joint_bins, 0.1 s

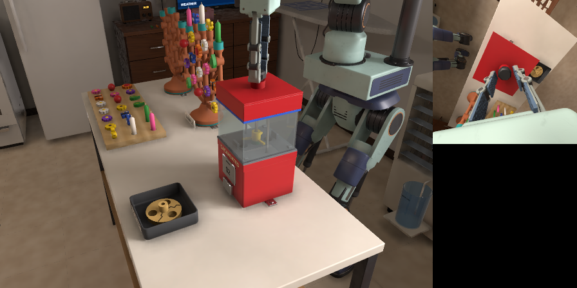R joints -24 27 -7 78 3 75 72, 542 178 318, 1 0 -100, 82 58 1, 45. Torso joints 308. Base. Camera 1033 771 578, -46 -73 -51, -84 55 -3

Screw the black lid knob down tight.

133 128 135 127 124 129 90 83 128 128 128 128
